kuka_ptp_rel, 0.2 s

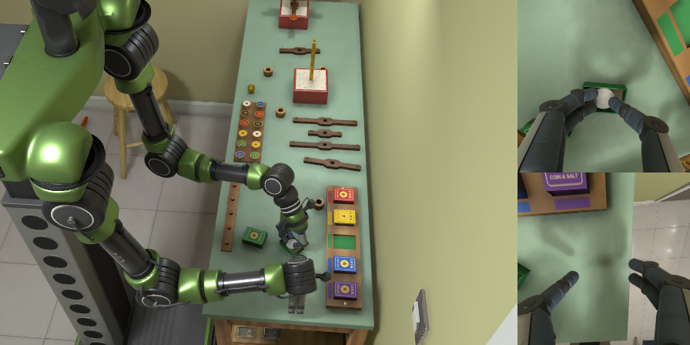R joints -3 11 93 41 -100 101, 528 -126 814, 0 0 -100, 2 -100 0, 71, tips 0 -45 145, 12 43 147, -12 43 147. L joints -16 2 100 19 -67 150, 513 60 790, 0 0 -100, 71 -70 0, 15, tips 0 15 145, 12 -16 147, -12 -17 147. Torso joints 610. Base. Camera 485 -885 2259, -5 63 -77, 100 7 0

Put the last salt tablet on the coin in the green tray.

R: GRIP(71.7)
L: PTP_REL {A1 0.11, A2 0.09, A3 0.00, A4 0.50, A5 -0.41, A6 -0.81}
L: GRIP(0.0)
L: SET_thumb({thumb_x 0.0, thumb_y 5.8, thumb_z 1.5})
L: SET_index({index_x 0.0, index_y -4.1, index_z 1.2})
L: SET_middle({middle_x 0.0, middle_y -4.1, middle_z 1.2})
